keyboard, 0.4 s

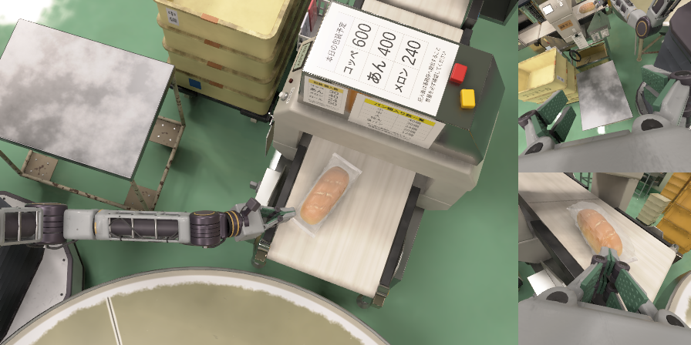R 94 1845 457, 85 46 25, 29 0 -96, 0. L -780 1555 808, 71 67 -21, -34 7 -94, 112. Camera 2669, 1 96 30, 100 -2 0

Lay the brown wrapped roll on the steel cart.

R> z40
